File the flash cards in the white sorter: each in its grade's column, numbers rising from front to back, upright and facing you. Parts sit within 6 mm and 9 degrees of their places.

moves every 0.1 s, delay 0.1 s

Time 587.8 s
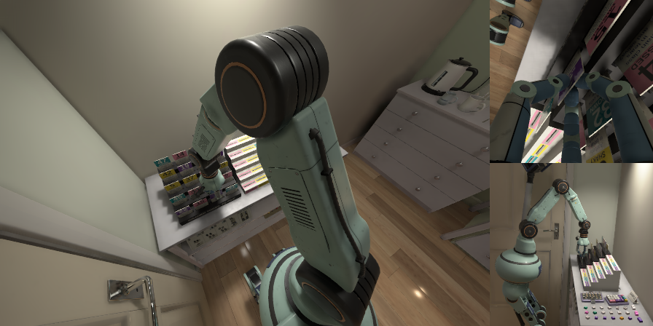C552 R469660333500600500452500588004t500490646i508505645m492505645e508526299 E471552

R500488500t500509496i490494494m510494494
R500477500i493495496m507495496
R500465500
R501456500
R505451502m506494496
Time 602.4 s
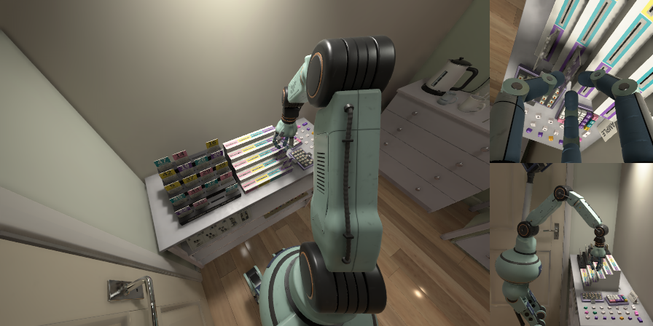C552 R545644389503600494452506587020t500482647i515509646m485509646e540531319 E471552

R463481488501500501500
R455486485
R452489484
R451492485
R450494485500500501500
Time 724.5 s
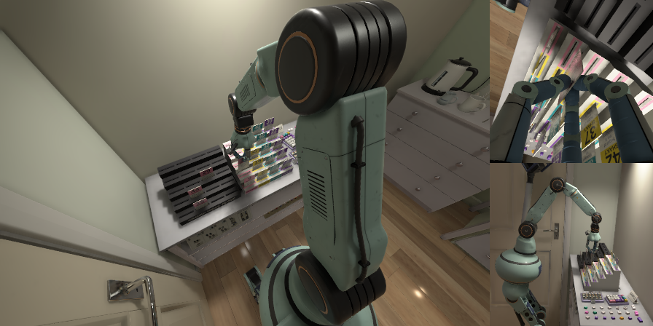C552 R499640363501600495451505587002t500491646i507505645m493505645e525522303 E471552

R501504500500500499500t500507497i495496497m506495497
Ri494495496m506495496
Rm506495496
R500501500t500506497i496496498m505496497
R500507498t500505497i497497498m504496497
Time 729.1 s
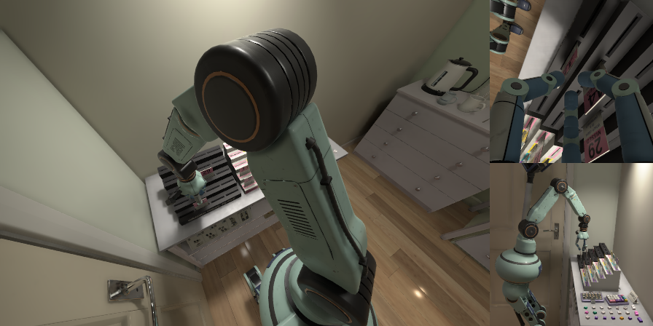C552 R453652325500600500452500588020t500482647i515509646m484509646e503525293 E471552

hold
R501508499
R501517498t500505500i497498500m504498500
R501519499
R501515500t500505500i497498500m504498500
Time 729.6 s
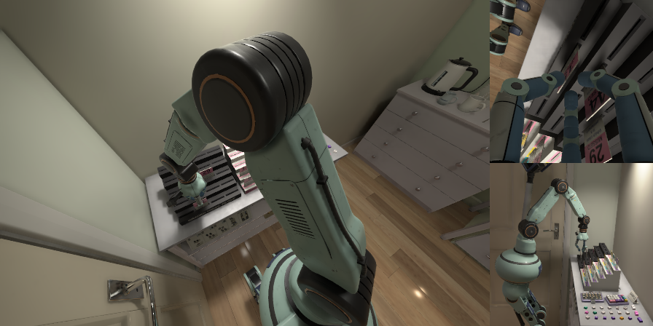C552 R453657324500600500452500588016t500484647i514508646m486508647e501528294 E471552

R500508500t500505500i496498500m504498500
R500503500i496498500m504498500
Rt500502499i498499499m502499499
Rt500505498i494497497m506496497
R500498500t500508496i491494495m510494494
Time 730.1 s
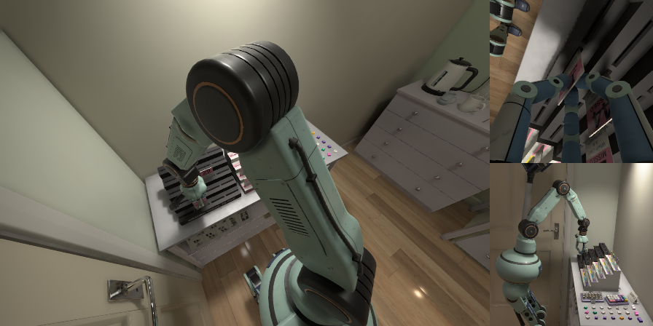C552 R454660324500600500452500588005t500490646i509506646m491505646e500529295 E471552

R500488500t500508496i491494495m510494494
R501477501t500508496
R505467505i494495496
R510462512
R519465523m507494496
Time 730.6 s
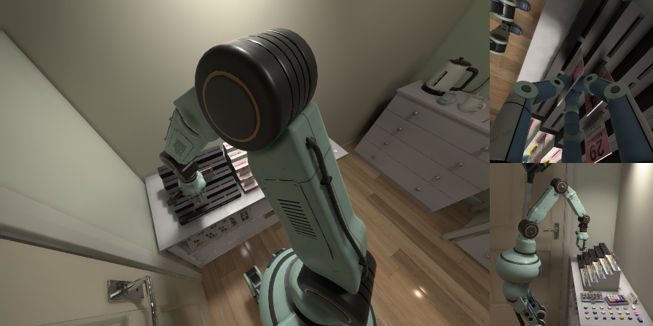C552 R455649326500600500452500588000t500491646i506505645m494505645e508523291 E471552

R528473533
R533482539499500499500
R534488542
R535492543499499499500
R535494542499499499500
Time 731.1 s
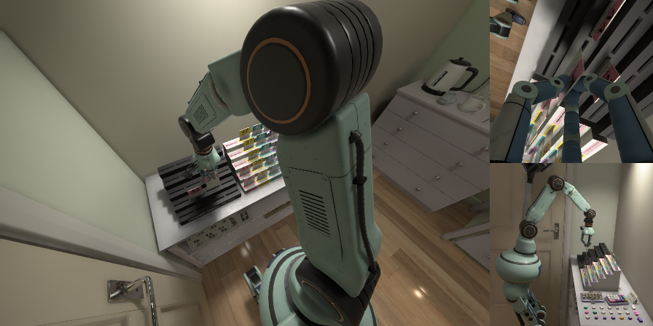C552 R471637345500600498452501587000t500491646i506505645m494504645e517521295 E471552

R535495543499500499500
R534495542i495495497m505494496
R532496539500500499500
R528497533499500499500
R521498525t500507496
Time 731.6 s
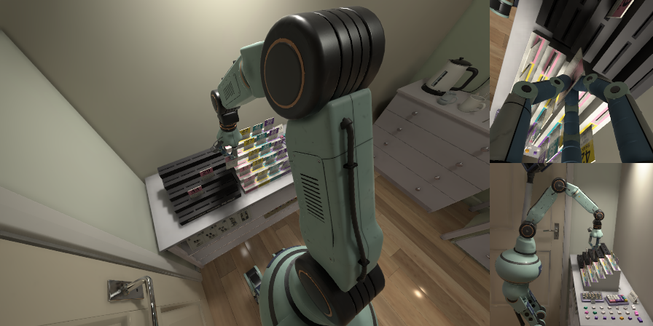C552 R490634369501600495451504587000t500491646i506505645m494504645e522524305 E471552

R514498517500500499500i496495497
R507499509
Rt500508496
R500500500t500509496i495494496
Rm506494496
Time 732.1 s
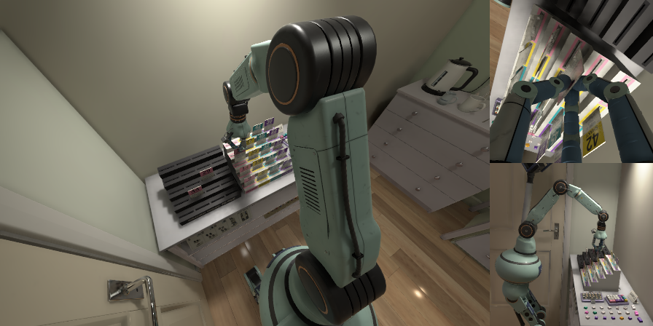C552 R494634373501600495451505587000t500491646i507504645m494504645e523526307 E471552

R500501500
R500508500500499500500t500508496m505494496
R500514499500498500500t500507496i497495497m504494497
R500515499i497495498m503495497
R500512499i498496498
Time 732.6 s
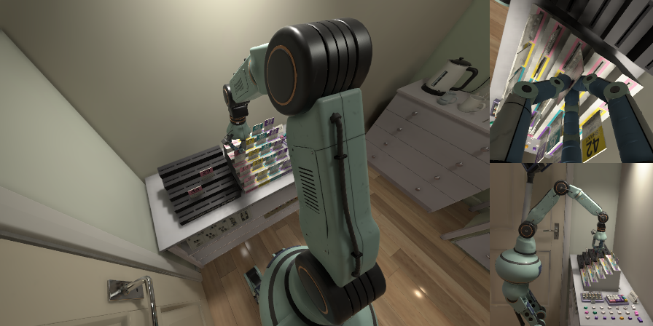C552 R494638373502600495450505586000t500491646i507504645m494504645e522527309 E471552

R500510500i497495498
R500511500t500508496i496495497m504494497
R500512500t500509495i495494496m505493496
R500512501
R500508500
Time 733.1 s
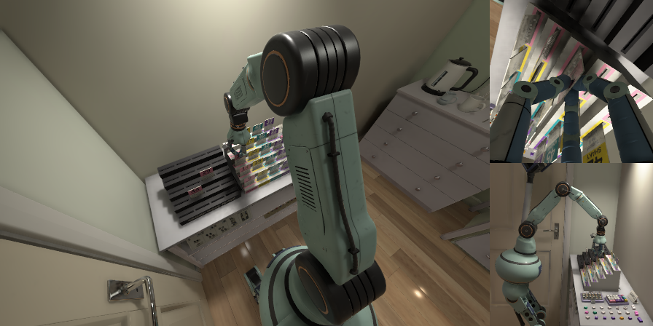C552 R494644373502600495450505586000t500491646i506504645m493504645e521529312 E471552

R500503500
hold
R500500500
Rt500507497i497495498m504495498
Rt500502499i499498499m501498499
Rt500499500i501501500m499501500
Rt500497500i503502500m497502500
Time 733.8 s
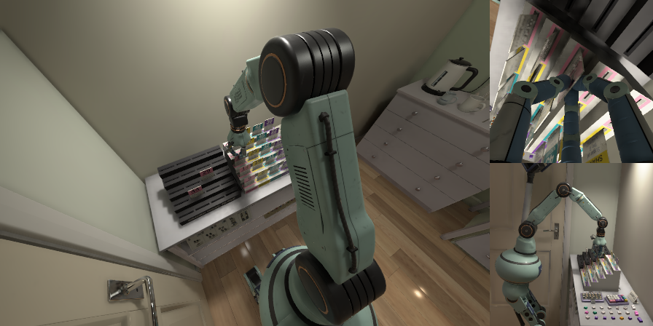C552 R494645373502600495450505586002t500490646i507504645m493504645e521529312 E471552

Rt500495500i504502500m495502500
Rt500493500i508504501m492504501
Ri506503501m494503501
Rt500497500i504502501
hold
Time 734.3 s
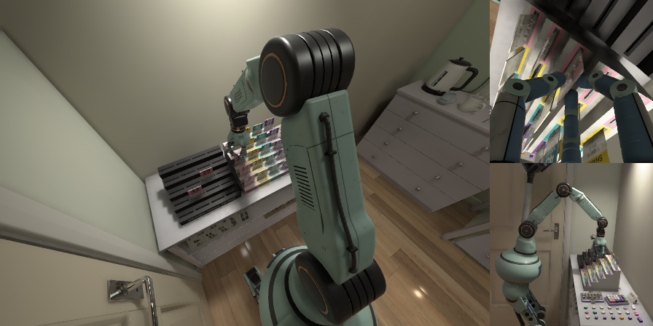C552 R494645373502600495450505586018t500482647i514509646m486508646e521529312 E471552

R500499500i501500501
R500498500
R500493500
R500486500
R498478498
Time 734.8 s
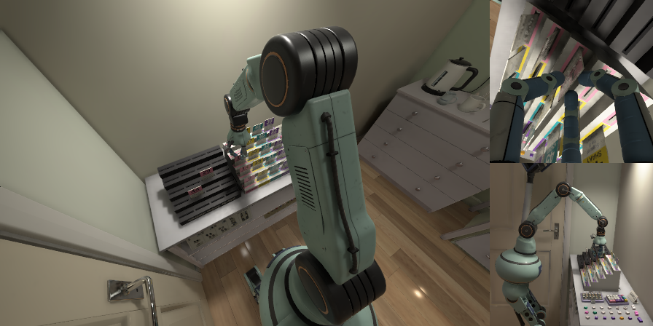C552 R494642373502600495450505586019t500482646i515509647m485508646e521528311 E471552

R493474496
R481478489501500500500
R470487483
R463496479501501501500
R461502479501501501500
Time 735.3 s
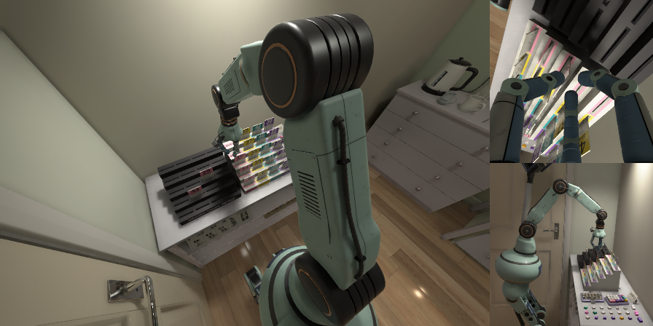C552 R483633366501600497450503587019t500482646i515509647m485508646e519524304 E471552

R461506478
R461508478501500501500
R464508480
R469506482501501501500
R476505487
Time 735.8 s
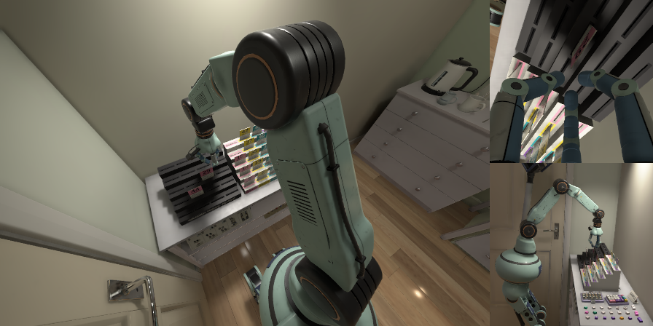C552 R461637354501600499451501587019t500482646i515509647m485508646e511526301 E471552

R484503491
R492502495
hold
R500500500
hold
R500501500
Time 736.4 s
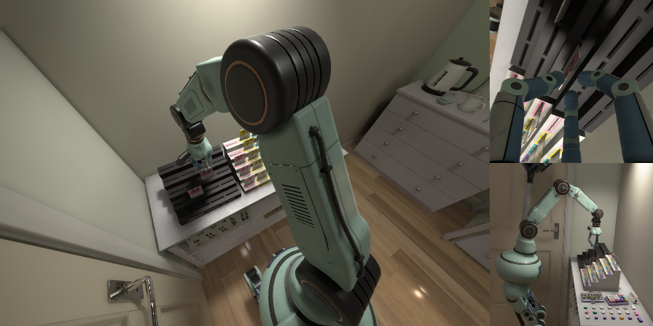C552 R458638353500600499451501587019t500482646i515509647m485508646e509527300 E471552

R500508500501500500500
R500516500t500505500i496497500m504498500
R500518500
R500515501t500505500i495497500m504498500
R500508500t500505500i495498500m504498500
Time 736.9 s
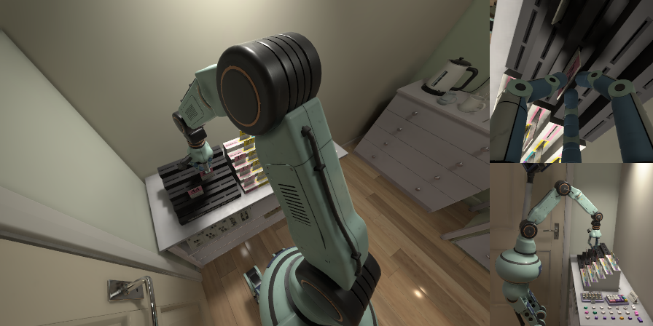C552 R458644353500600500451500587011t500487647i512506647m488507646e507529302 E471552

Rt500503499i496498498m504498498
R500500500t500502500i498499500m502499500
Rt500503499i496497498m503498499
R500499500t500506497i492495496m507496496
R500490500t500508496i489494494m510494494
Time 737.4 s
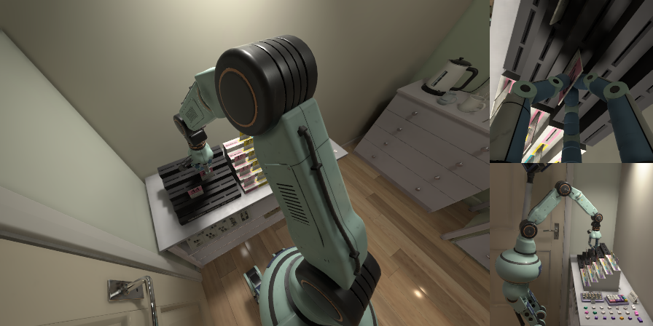C552 R458645353500600500451500587002t500490646i507504646m493505646e507529303 E471552

R501480500i492495495m507495495
R503470502t500508496m508495495
R506465506i493495495
R515467515
R525474524499500500500
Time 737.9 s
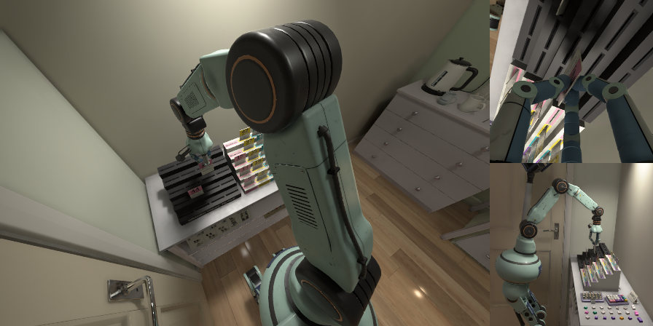C552 R462630356500600500451500587000t500491646i506504645m494505645e512524299 E471552

R531484531498500499500
R533493534498500499500
R533499535
R533501534499500499500
R531502530
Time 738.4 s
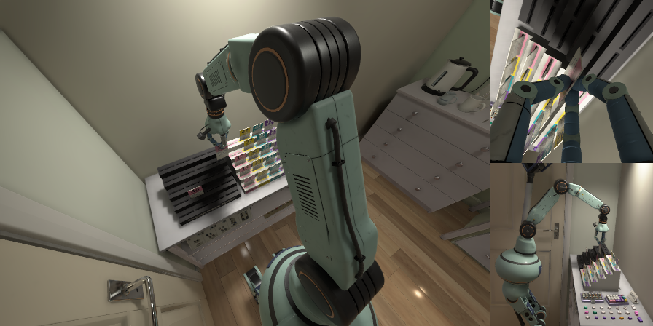C552 R479626374501600497451503587000t500491646i506504645m494505645e518526306 E471552

R526502526499500499500
R520502520
R514501514499499499500
R507501507i493494495
hold
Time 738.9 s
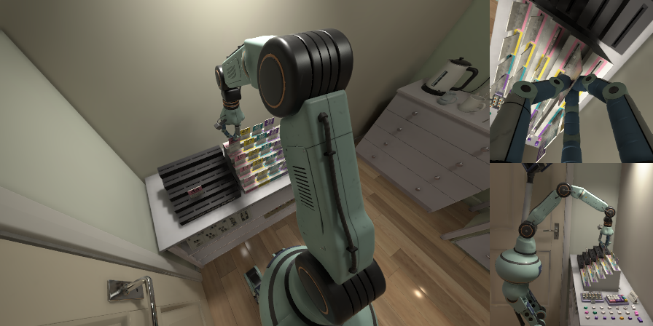C552 R489627383502600495451505587000t500491646i506504645m494505645e520530312 E471552

hold
hold
R500507500500503500500
R501514500500504500500
R501515500500503500500
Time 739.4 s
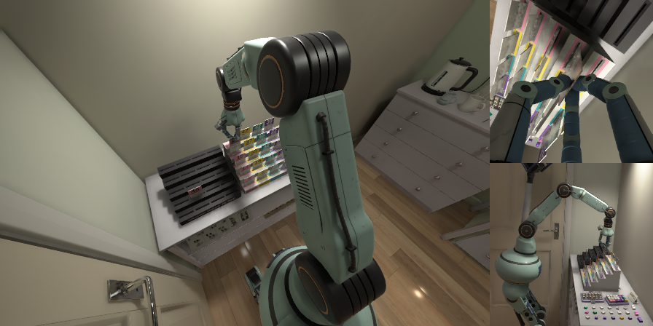C552 R489629383502600495453505588000t500491646i506504645m494505645e520531313 E471552

R500513500
R500511500
R500510500
R500511500
R500513500i494493496
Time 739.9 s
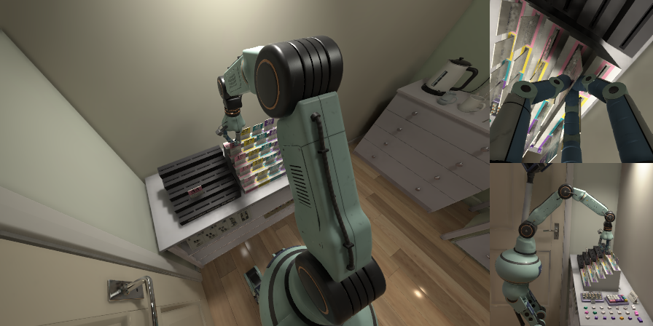C552 R489636383502600495454505589000t500491646i506504645m494505645e519533315 E471552

R500509500
hold
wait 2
Rt500504498i497497498m504497498
Rt500501500i499500500m501500500
Rt500498500i502501500m498501500
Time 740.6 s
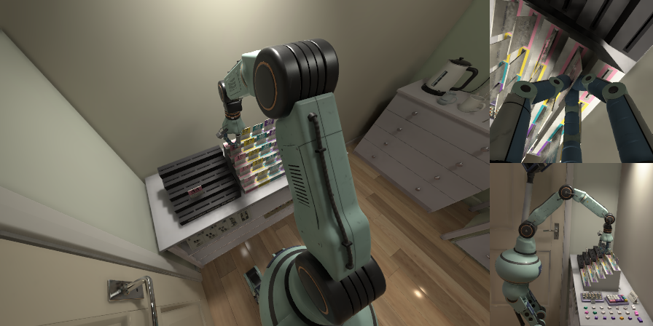C552 R489638383502600495454505589001t500490646i507504646m493505645e519533316 E471552

Rt500496500i504502500m496502500
Rt500493500i507503500m494503500
Rt500493500i507504501m494503501
Rt500496500m495502501
hold
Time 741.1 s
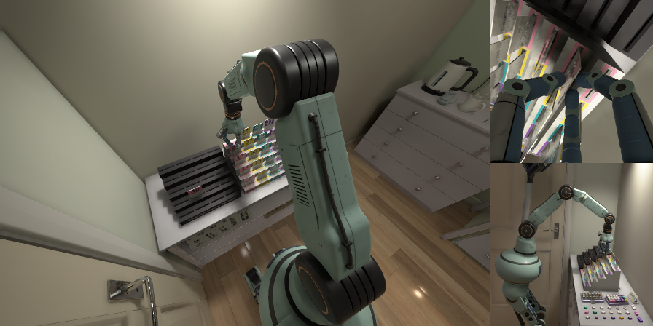C552 R489638383502600495454505589017t500482646i514508646m487508646e519533316 E471552

Rm498501501
R500499500i501500500
R500495500
R500488500
R499481498
R497474495501500500500
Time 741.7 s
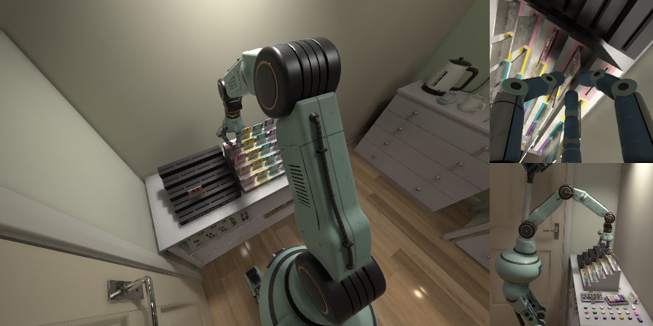C552 R489634383502600495454505589020t500482646i515509647m485509647e519532314 E471552

R490474488
R480483476501499500500
R472495468
R469505464
R468512463500500501500
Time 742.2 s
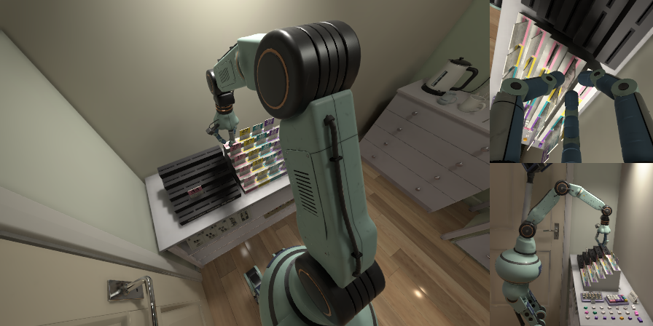C552 R479626372502600497454503589020t500482646i515509647m485509647e517525305 E471552

R469516464
R469518465501499501500
R470519465
R470519465
R469519464500500501500
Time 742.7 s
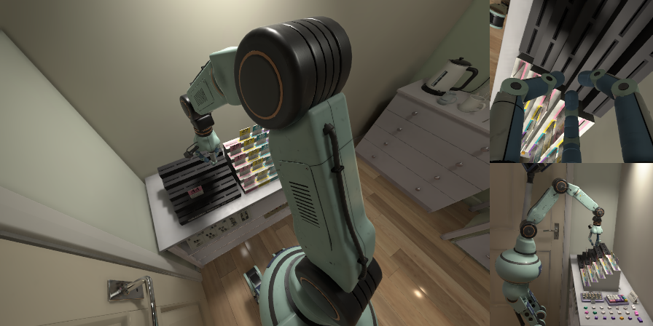C552 R463635352501600499453502588020t500482646i515509647m485509647e511525299 E471552

R472518467
R475517470501499501500
R479513476
R485509482
R491506489
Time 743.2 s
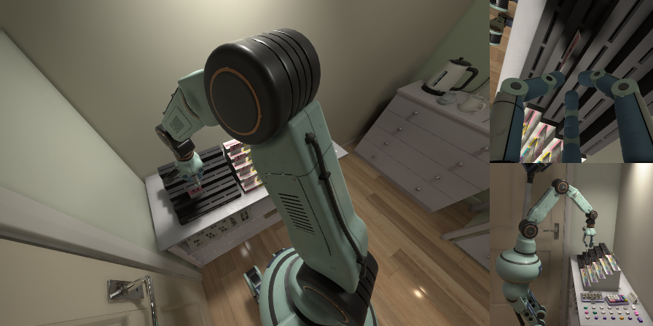C552 R449644336500600500452500588020t500482646i515509647m485509647e504527295 E471552

R496503496
hold
hold
hold
R501508499
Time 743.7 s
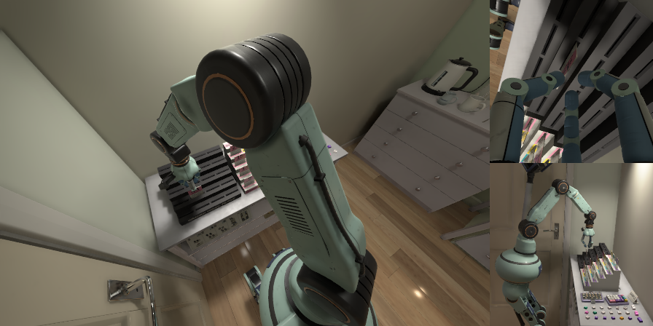C552 R448645335500600500452500588020t500482646i515509647m485509647e503527295 E471552

R502516498500499500500t500504500i496498500m504497500
R501518499
R500515499t500504500i496498500m504497500
R500508500t500504500i495497500m504498500
Ri498499500m501499500
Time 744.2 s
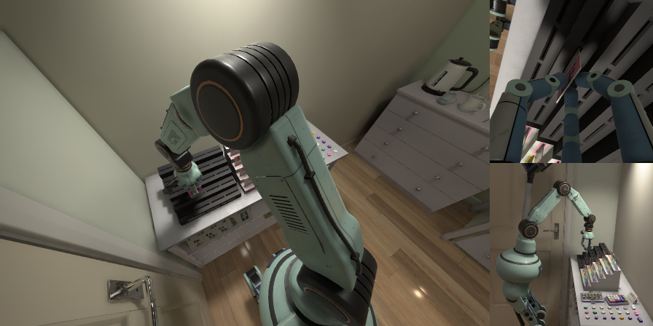C552 R448652334500600500451500587010t500487646i511506647m489506647e500530297 E471552

Rt500503499i495497498m505497498
Rt500502500i499499500m502499500
R500499500t500502499i496498498m504498498
R500490500t500505497i493496496m507496496
R501479500t500508496i490494494m510494494
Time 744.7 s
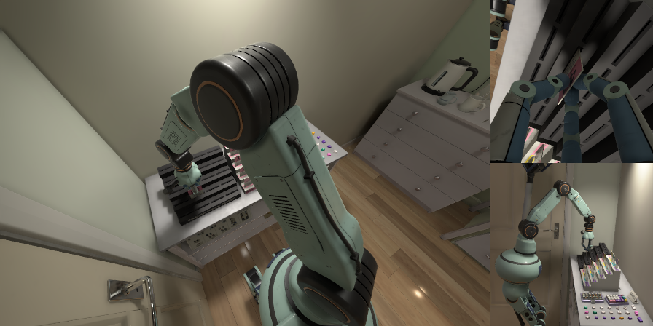C552 R448649334500600500451500587001t500490646i507504645m494504645e501529297 E471552

R502469503
R505462507
R510460516
R515462525
R519468532
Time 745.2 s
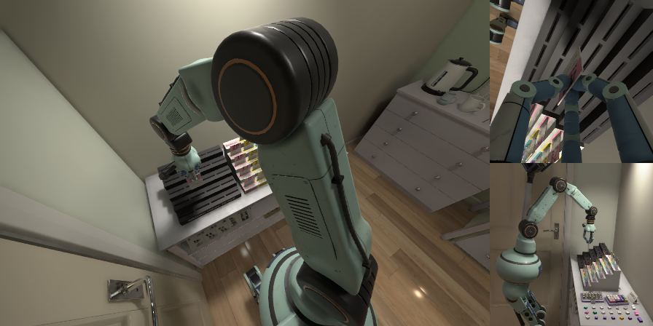C552 R453630343500600500451500587000t500490646i506504645m494504645e510523293 E471552

R521472536499500499500
R523476539
R523480539
R524482540
R524483541499500499500
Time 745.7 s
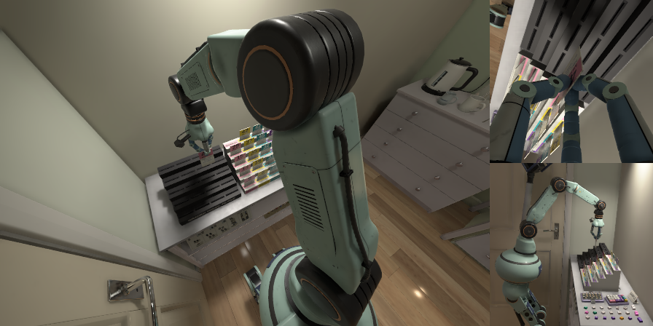C552 R464619361500600499451501587000t500490646i506504645m494504645e515523299 E471552

R525485542
R525487542
R525490542
R524495542500500499500
R521504537
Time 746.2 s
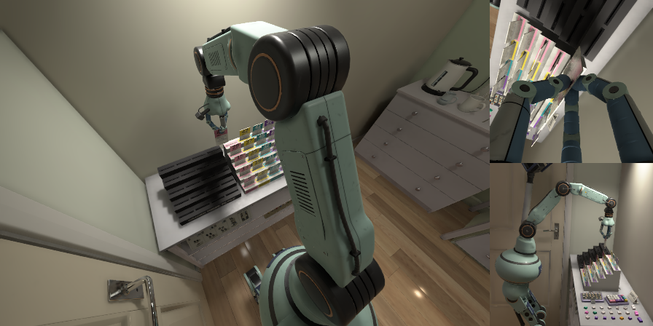C552 R479613386501600497451503587000t500490646i506504645m494504645e517530311 E471552

R518512530
R511516519499499500500
R505516508
R501510502500500499500
hold
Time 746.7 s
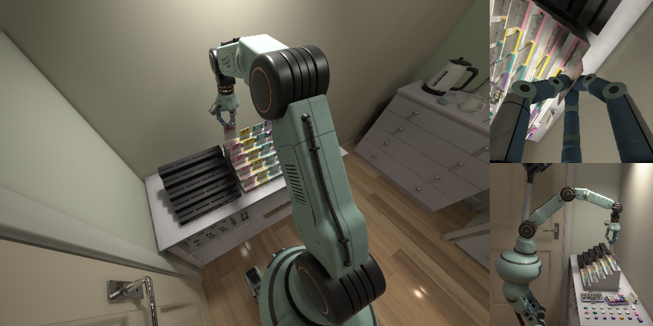C552 R483619393501600495451505587000t500490646i506504645m494504645e517536318 E471552

hold
hold
R501508500
R501515500501501501500
R500515500
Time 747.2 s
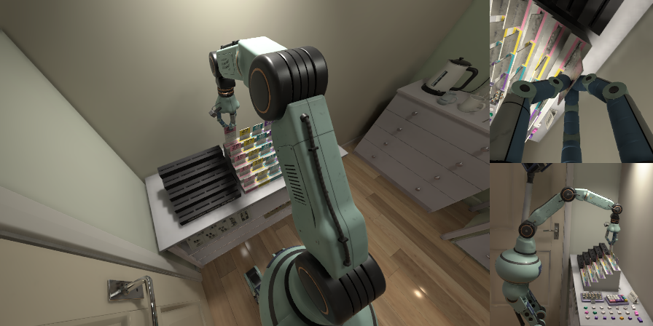C552 R484622393501600496451504587000t500490646i506504645m494504645e517537319 E471552

R500511500500500500500
R500510500
R500511500
R500512500
R500512500
